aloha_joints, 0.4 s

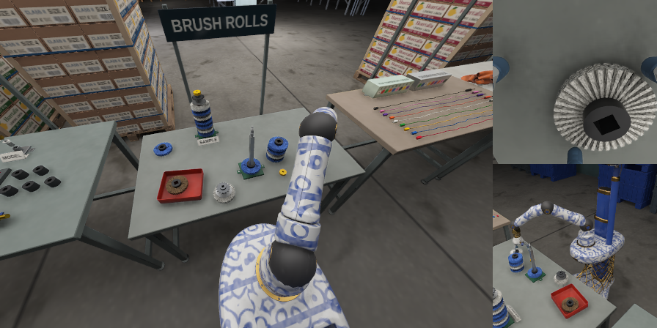R joints 31 53 -19 75 19 55 -17, 481 -381 26, 1 0 -100, 80 -60 0, 132, tips 0 -74 147, 64 37 147, -64 37 146. Torso joints 424. Base. Head -17 50. Camera 14 129 724, 61 -19 -77, -29 -96 0
[0.544, 0.932, -0.330, 1.309, 0.333, 0.953, -0.293, 0.93, 0.000, -0.074, 0.147, 0.064, 0.037, 0.147, -0.064, 0.037, 0.146, 0.424, 0.000, 0.000, 0.000, -0.293, 0.874]

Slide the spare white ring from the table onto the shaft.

[0.545, 0.943, -0.327, 1.310, 0.335, 0.940, -0.295, 0.83, 0.000, -0.065, 0.147, 0.057, 0.032, 0.147, -0.056, 0.032, 0.146, 0.424, 0.000, 0.000, 0.000, -0.291, 0.873]
